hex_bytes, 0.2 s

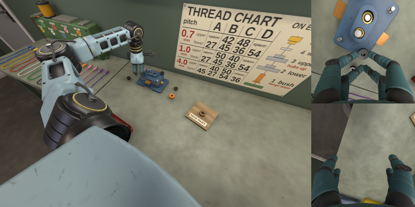R 407 245 -36, -1 100 -1, -4 1 100, 112, tips 19 -66 131, 19 66 131, -19 66 131, -19 -66 131. L -96 432 557, 0 100 0, 4 0 -100, 19, tips 19 17 130, 19 -17 131, -19 -3 130, -19 6 130. Base. Head 47 52. Camera 515, 0 79 61, 100 0 0

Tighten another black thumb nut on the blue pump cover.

8008008008008008000008008008008008008008008008008008008007FB7FF7FE7F97F6884F6E800800800800800800800800800800800800800800800800800
